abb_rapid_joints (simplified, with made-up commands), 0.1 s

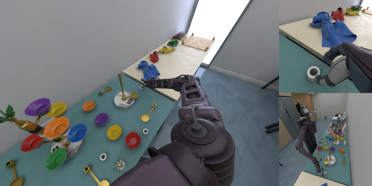R joints 57 60 -92 67 23 -27 130, 575 -445 52, 46 27 -85, 51 -86 0, 38, tips 13 15 104, 20 66 105, 5 66 105, -8 34 55, -18 33 50. Torso joints 674. Base. Head -37 49. Camera 113 -50 652, 52 -39 -76, -60 -80 0
MoveAbsJ [57.0,60.2,-91.9,67.0,23.4,-26.5,129.6], v10, fine, tool0;
g_MoveTo 38.4;
Set_thumb [13.0,15.3,104.4];
Set_index [19.6,66.2,105.4];
Set_middle [5.2,66.4,104.7];
Set_ring [-8.3,33.9,55.0];
Set_little [-17.9,33.1,49.6];
Set_torso [674.0];
Set_base [0.0,0.0,0.0];
Set_head [-36.9,49.3];

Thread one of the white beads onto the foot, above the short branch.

MoveAbsJ [55.0,54.4,-91.1,59.2,22.5,-24.9,130.2], v400, fine, tool0;
g_MoveTo 46.0;
Set_thumb [12.6,9.9,104.7];
Set_index [20.1,68.5,105.3];
Set_middle [5.2,68.4,105.0];
Set_ring [-8.1,34.0,56.1];
Set_little [-18.0,32.1,49.8];
Set_base [0.1,0.0,0.0];
